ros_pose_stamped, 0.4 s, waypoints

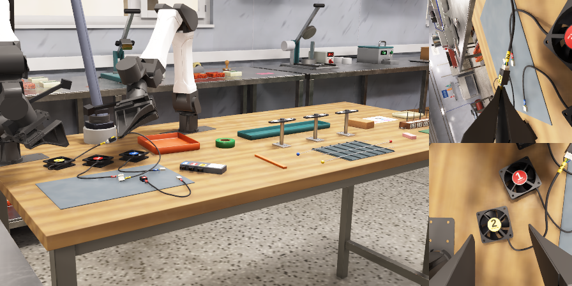R 201 -225 74, -12 44 -89, 98 19 -3, 75. L 293 -94 84, 74 -48 -47, -22 49 -84, 3. Camera 1400 -715 369, -74 63 -24, 64 76 1
right_pose: {position: {x: 0.2012, y: -0.2245, z: 0.0735}, orientation: {x: -0.620, y: -0.749, z: -0.136, w: 0.191}}
right_gripper: {position: 0.0750}
left_pose: {position: {x: 0.2927, y: -0.0937, z: 0.0840}, orientation: {x: -0.296, y: 0.805, z: -0.410, w: 0.311}}
left_gripper: {position: 0.0033}

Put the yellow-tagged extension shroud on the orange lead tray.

right_pose: {position: {x: 0.1911, y: -0.2180, z: 0.0404}, orientation: {x: -0.532, y: -0.815, z: -0.091, w: 0.211}}
left_pose: {position: {x: 0.2927, y: -0.0936, z: 0.0840}, orientation: {x: -0.296, y: 0.805, z: -0.410, w: 0.311}}
left_gripper: {position: 0.0000}
